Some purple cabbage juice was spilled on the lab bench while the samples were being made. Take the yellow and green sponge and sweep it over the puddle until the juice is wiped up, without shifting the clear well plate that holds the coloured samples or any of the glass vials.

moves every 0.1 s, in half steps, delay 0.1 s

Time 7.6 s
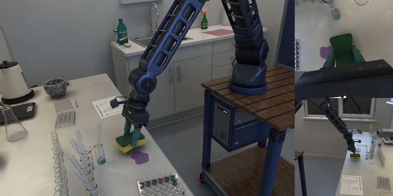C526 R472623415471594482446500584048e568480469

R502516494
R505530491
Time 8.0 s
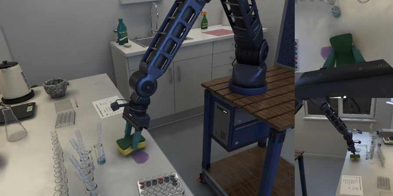C526 R473626414471594482446500584048e567481468

R514518478
R521508468
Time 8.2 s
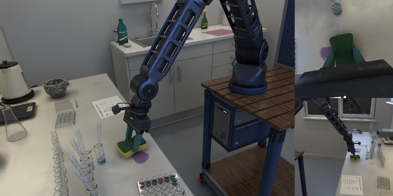C526 R473628413471594482446500584048e566483467

R531506450
R538504442
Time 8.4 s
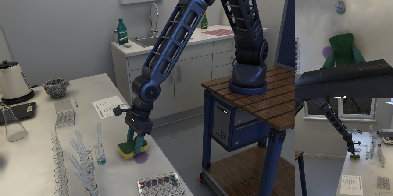C526 R475629410471594482446500584048e567483465

R541504435
R541504438
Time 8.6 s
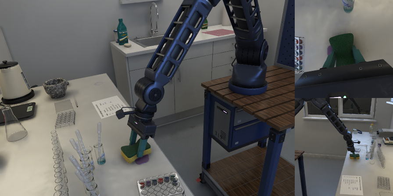C526 R479629405471594482446499584048e569484462

R538504442
R534502450
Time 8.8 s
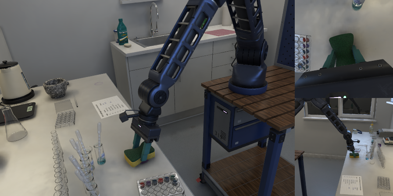C526 R482629400471594482446499584048e573485459

R526502470
R518504492
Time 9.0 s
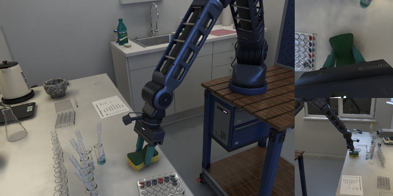C526 R485629396471594482446499584048e575485456

R504504514
R488504532
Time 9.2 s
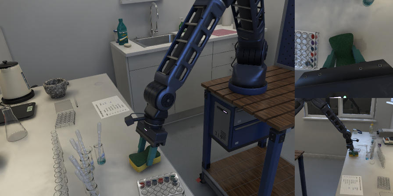C526 R486629395471594482446499584048e576485456

R473502548
R463502560
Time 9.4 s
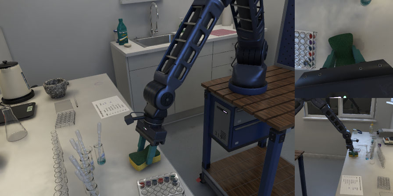C526 R485629398471594482446500584048e576485457

R459502565
R459502565
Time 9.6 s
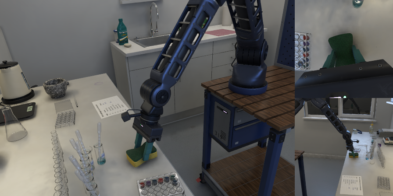C526 R482629403471594481446500584048e573484460

R461502562
R466500553
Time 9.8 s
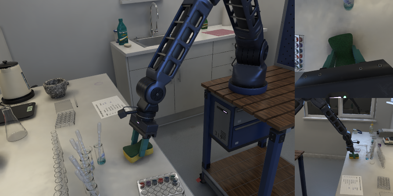C526 R478629408471594481446500584048e570483463

R473486540
R476466530
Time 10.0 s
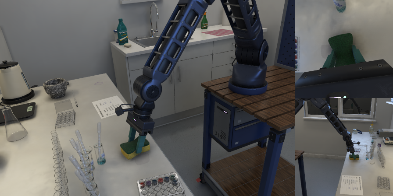C526 R476629412471594481446500584048e567482466

R469446529
R461436535e506476532
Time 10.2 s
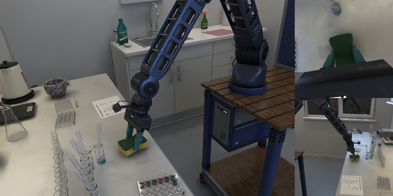C526 R474626415471594482446500584048e566481469

R457446537e500482530
R464464532
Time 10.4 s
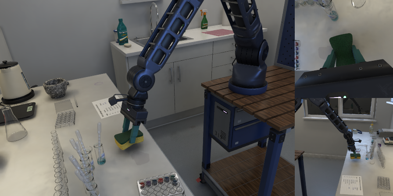C526 R470620418471594482446500584048e567479472

R478482518
hold
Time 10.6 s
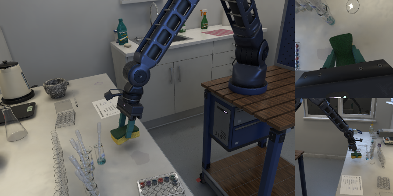C526 R467617420471594482446500584048e566478474

R497498503
hold
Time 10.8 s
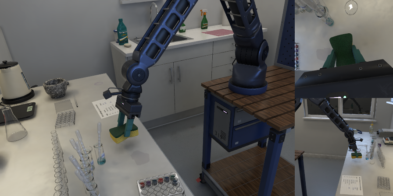C526 R466617421471594482446500584048e566478475

hold
R487500512
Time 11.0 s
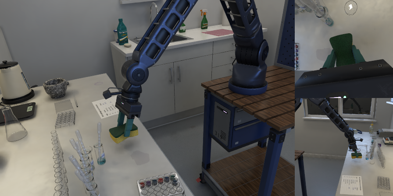C526 R466617421471594482446500584048e566478475

R469500526
R446500546500498500500
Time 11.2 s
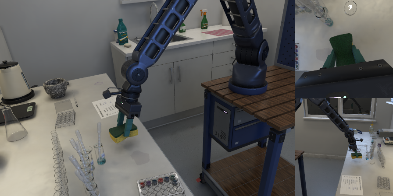C526 R465617422471594482446500584048e566478475

R431498560500494500500
R419498570500490500500
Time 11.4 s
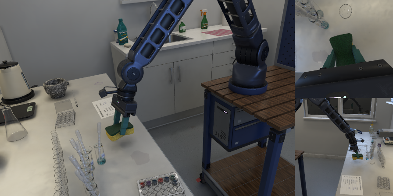C526 R460617426471594482445500584048e563479477

R415500575500486500500
R414502576499484501500
